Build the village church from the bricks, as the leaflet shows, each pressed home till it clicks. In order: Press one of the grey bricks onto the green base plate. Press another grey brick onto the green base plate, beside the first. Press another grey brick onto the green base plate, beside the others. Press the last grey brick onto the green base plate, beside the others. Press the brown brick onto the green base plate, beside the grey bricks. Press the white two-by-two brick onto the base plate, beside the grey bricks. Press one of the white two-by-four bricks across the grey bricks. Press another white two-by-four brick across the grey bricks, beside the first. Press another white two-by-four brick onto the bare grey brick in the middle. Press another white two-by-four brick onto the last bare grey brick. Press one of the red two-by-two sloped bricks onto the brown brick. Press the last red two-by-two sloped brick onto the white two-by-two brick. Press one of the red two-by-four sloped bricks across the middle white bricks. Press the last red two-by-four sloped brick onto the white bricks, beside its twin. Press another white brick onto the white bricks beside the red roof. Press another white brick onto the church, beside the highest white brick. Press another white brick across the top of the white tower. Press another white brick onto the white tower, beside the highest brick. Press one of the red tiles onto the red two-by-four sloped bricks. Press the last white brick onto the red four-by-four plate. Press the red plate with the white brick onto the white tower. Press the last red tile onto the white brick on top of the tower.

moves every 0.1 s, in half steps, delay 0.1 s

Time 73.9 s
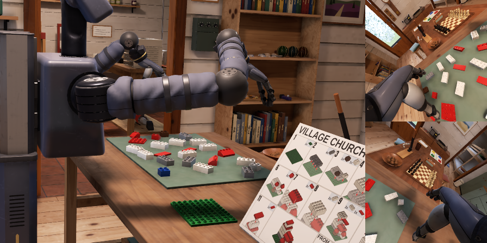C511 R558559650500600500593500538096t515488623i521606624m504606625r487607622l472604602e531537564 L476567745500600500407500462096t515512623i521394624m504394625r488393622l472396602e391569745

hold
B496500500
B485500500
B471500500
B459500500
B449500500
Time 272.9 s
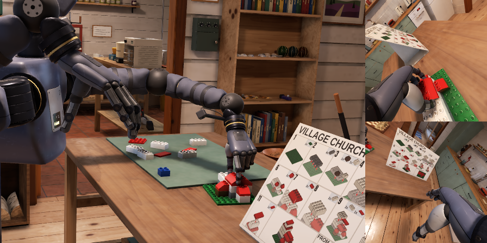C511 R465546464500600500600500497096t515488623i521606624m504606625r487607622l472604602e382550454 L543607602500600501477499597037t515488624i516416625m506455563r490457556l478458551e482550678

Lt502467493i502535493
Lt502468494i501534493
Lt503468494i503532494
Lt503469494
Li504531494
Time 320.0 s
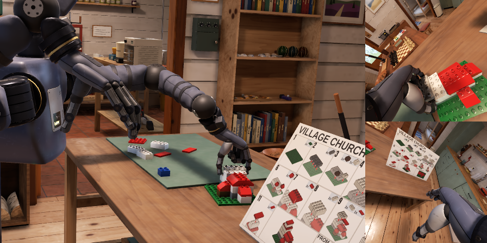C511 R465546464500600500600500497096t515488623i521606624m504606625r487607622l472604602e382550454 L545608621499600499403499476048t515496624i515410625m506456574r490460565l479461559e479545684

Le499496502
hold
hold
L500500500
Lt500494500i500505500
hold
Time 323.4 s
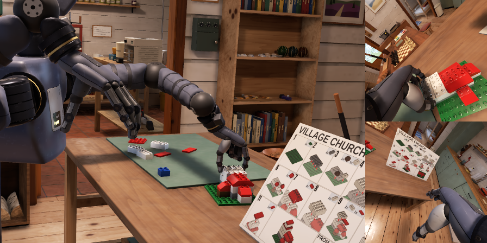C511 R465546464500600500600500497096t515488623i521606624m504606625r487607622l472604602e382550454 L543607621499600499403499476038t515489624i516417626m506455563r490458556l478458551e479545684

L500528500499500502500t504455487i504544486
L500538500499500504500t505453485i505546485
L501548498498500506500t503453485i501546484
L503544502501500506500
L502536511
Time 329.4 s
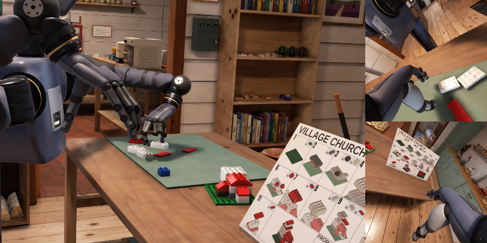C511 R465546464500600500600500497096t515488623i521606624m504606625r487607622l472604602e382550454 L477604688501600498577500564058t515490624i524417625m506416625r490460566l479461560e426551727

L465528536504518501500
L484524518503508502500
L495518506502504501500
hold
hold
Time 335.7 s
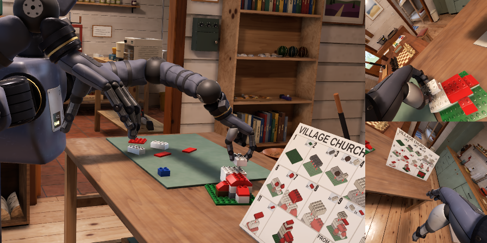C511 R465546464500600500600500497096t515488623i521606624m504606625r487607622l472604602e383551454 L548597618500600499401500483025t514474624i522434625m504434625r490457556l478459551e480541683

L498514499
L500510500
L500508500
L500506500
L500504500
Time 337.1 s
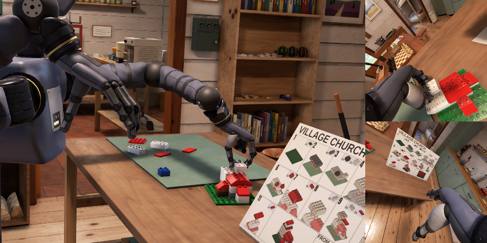C511 R464546464500600500600500497096t515488623i521606624m504606625r487607622l472604602e383551454 L548602618501600498401501485025t513474624i522434625m504434624r490457556l478459551e480544683

L500538500t507458480m501520491
L499532502
L499518502e500500500
L500502500e499492502
L500500500e499494502
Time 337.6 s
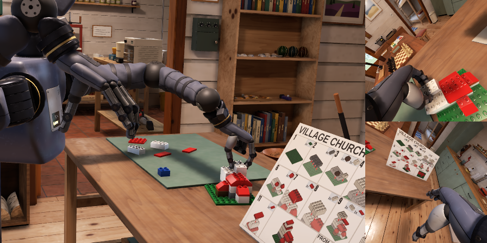C511 R464546464500600500600500497096t515488623i521606624m504606625r487607622l472604602e382551454 L548603618501600498401501485025t514474624i522434625m504434624r490457556l478459551e480544683

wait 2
L500500500
Lt504467488i499517495m501516494
Lt501488497i500506498m501506498
L500498500t500501500i500499500m500499500
Lt500502500i499498500m499498500
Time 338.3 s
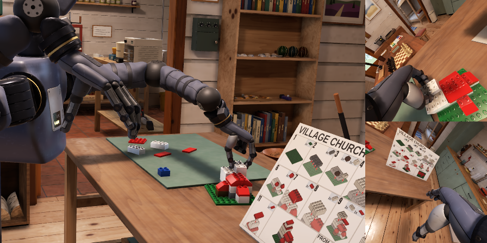C511 R465546464500600500600500497096t515488623i521606624m504606625r487607622l472604602e382550454 L548602618500600498401500485026t514475624i523434625m505434625r490457556l478459551e480544683

L500494500t500503500i499497500m499497500
L495476504t500503500i500496500m499496500
L488460513503504500500t500508500i501491500m501491500r500502503l500500503
L464460538504510501500t500506500i501493500r500501503l500501503
L446468557502516501500t501503500m502496500r500502507l501502506
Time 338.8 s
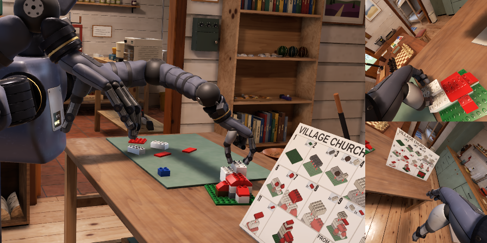C511 R465546464500600500600500497096t515488623i521606624m504606625r487607622l472604602e382550454 L547598619500600499401500486037t514480624i522428625m504428625r490457557l478459552e479542684

L459482544500512500500r500500504l500501503
Lm501500500r500500504l500500503
Li501500500r500500502l500500502
Lr500500502
L500500500r500500502
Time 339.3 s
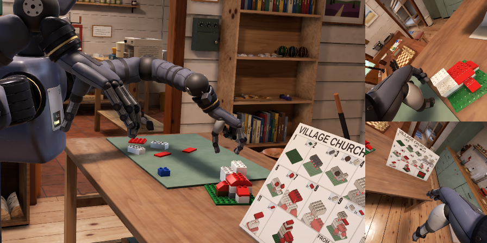C511 R465546463500600500600500497096t515488623i521606624m504606625r487607622l472604602e382550454 L540593626500600500400500494044t515483624i524424625m506424625r490459564l478460558e472540695

Lr500500502l501500501
L499500504r500501501
L499500504r500501501
Ll500500501
hold
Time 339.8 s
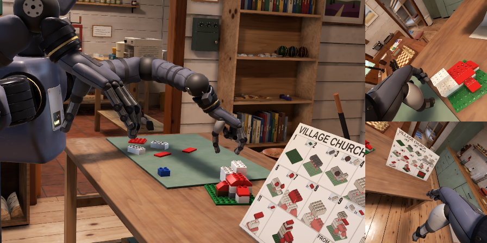C511 R465546464500600500600500497096t515488623i521606624m504606625r487607622l472604602e382550454 L540593627500600500400500493044t515483624i524424625m506424625r490459566l479460559e472540695

hold
Li500499500
Lt500506501i498492501m500510496
Lt500516501i496482501m499522482
Lt500524500i495475500m499530463
Lt500523498i494479498m500523459
Li495488497m501511468
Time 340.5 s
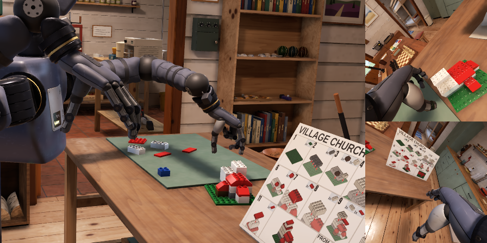C511 R465546464500600500600500497096t515488623i521606624m504606625r487607622l472604602e382550454 L539593627500600500400500493056t515497626i521407626m505446607r490460566l479460560e472540695

Lm501501486
Lm501500494
hold
L484500518500504500500t500496501i499504500e483492519
Re498498499 L449500554500516500500
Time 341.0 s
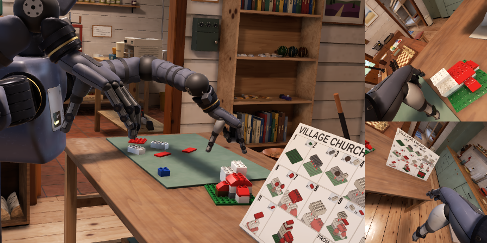C511 R465546464500600500600500497096t515488623i521606624m504606625r487607622l472604602e383551454 L539593627500600500400500494069t515512623i516399625m506456575r490460566l479460560e471539697

L420500585500524500500t500493501
L408500598500526500500t500495501i500498499
L408506598499526502500t500496500
L411510593500526503500i500495498
L411516591502526501500t500491501i500501500m500500499r500500499l500500499
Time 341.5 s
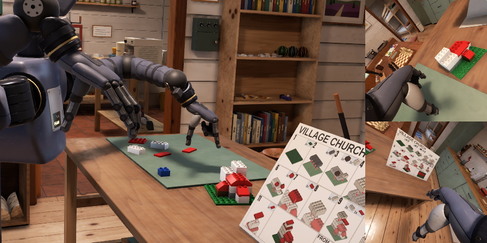C511 R465546464500600500600500497096t515488623i521606624m504606625r487607622l472604602e382550454 L520594648501600500401501513057t515504625i515407627m506456575r490460566l479460560e449542717

L411520591500526500500t500500499i500493498r499500500l500501500
L411520593499526502500t500501500i500495498r499500500
L413520595500528503500i500494498r500500501
L411518593500528503500i500496498
L413516592500526500500i500496498e359530491
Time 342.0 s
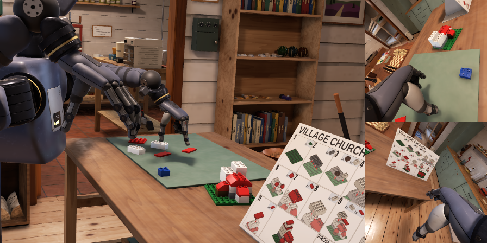C511 R465546464500600500600500497096t515488623i521606624m504606625r487607622l472604602e382550454 L496599673500600500407500537056t515503624i515407627m507456574r489460566l478461560e410550730

L411514593500526500500i500496498e373534479
L413512595500526503500t500495501i500497500r500500499e388532472
L415514591500526503500t500479501i500513501m500500498r500500497l501499498
L420514585502526501500t501465499i501529501m500500497l501499497
L434518570502522501500t500506499i500494498m500500501r500500501l501500500
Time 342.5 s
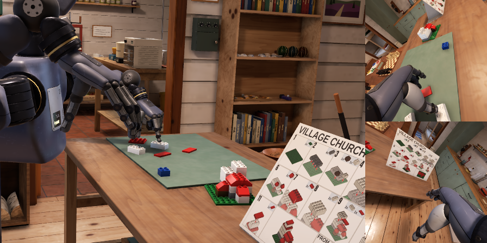C511 R465546464500600500600500497096t515488623i521606624m504606625r487607622l472604602e382550454 L473602697500600500418500558050t515497626i515408627m507456573r490460566l478461559e376558724

L454526550500514503500i500485497r500500502l500500502
L473530529500508503500l500500502
L489524512
L498514503
hold
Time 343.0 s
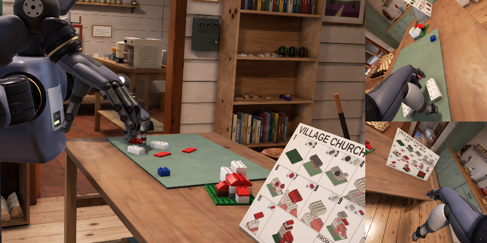C511 R465546464500600500600500497096t515488623i521606624m504606625r487607622l472604602e382550454 L462608709500600500426500567057t515502625i515404626m506456574r490460566l479461560e368560720

hold
hold
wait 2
L502500497
hold
hold
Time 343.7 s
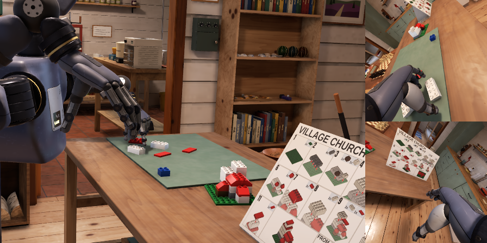C511 R465546464500600500600500497096t515488623i521606624m504606625r487607622l472604602e382550454 L462609709500600500426500567058t515503625i515404625m506456574r490460566l479461560e368560720

hold
L508514493t500496500i500505500
L513526490e511506506
L510530493t500496500i500505500
L505526496t500496500i500505500
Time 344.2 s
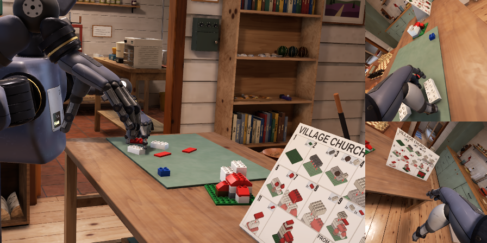C511 R465546464500600500600500497096t515488623i521606624m504606625r487607622l472604602e382550454 L464613707500600500426499567052t515499625i515408625m506456574r490460566l479461560e369560721

L500518500t500496500i500505500
L499510502t500496500i500505500
Lt500496500i500505500
Lt500496500i500505500
Li500505500
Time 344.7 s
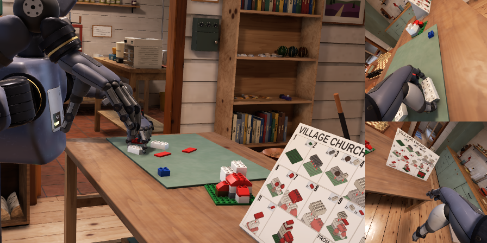C511 R465546464500600500600500497096t515488623i521606624m504606625r487607622l472604602e382550454 L464616707500600500426500567043t515494625i515416625m506456574r490460566l479461560e370561721

Lt500497500i500505500
L501496498t500492500i500509500m500500499r500500499l500500499
L502478497t501481499i502518498m500500497r500500497l500500497
L507456490t501471496i502527495
L523444470500506500500m500500497r500500497l501499497
L543444447500512500500t502471495i503528494m500500497r500500497l501499498
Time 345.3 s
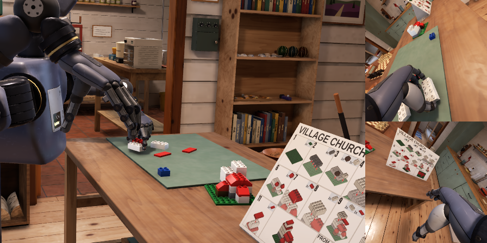C511 R465546464500600500600500497096t515488623i521606624m504606625r487607622l472604602e382550454 L465612706500600500425500567039t515492625i515419626m507456572r490460564l479461557e370560721

L564460426500516500500m500500497l501499498
L575476411500518500500m500500497r500500497l500500498
L580482405500520500500m500500497r500500497l500500498
L578480404498522499500
L577476405498522499500t502472496m500500497r500499497l500499498
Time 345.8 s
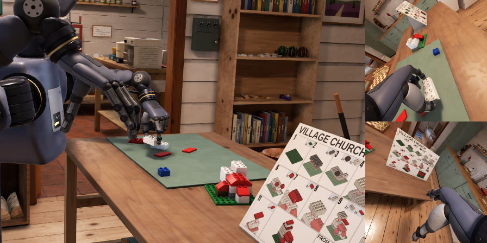C511 R465546464500600500600500497096t515488623i521606624m504606625r487607622l472604602e382550454 L481602686499600501436499577038t515491624i516419626m507456568r490460560l479460554e393554729

L579474407498520499500
L579472407500520500500m500500497l500499498
L576470407500520500500e626462473
L576470407498520499500m500499498r499499499e622458462
L577472408500520497500
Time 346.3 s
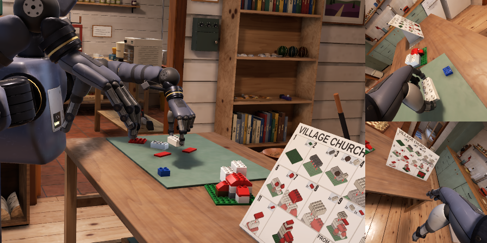C511 R465546464500600500600500497096t515488623i521606624m504606625r487607622l472604602e382550454 L502595661499600500453499588039t515491624i516419626m507456564r490459557l478459551e428546727

L577480405501520498500
L578486404498520499500r500498499
L580492405498520499500
L579498407498520499500
L572502412500518497500e584496413
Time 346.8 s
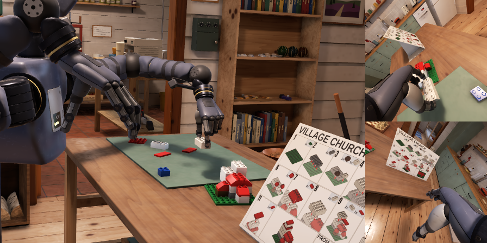C511 R465546464500600500600500497096t515488623i521606624m504606625r487607622l472604602e382550454 L524590635499600500471500596039t515491624i516419626m507455563r490457556l478458551e459540709

L565508421500516497500
L548516444501512498500
L529524465500508500500t503471496i501528494
L514524485498504499500
L505516496
